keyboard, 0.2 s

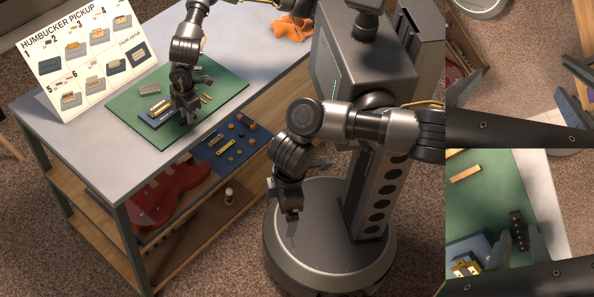R -150 1270 1166, 0 100 0, 60 0 -80, 27. L 114 1007 635, 0 100 0, 13 0 -99, 110. Camera 1301, -2 78 63, 100 3 0

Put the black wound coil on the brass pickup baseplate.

R> f1
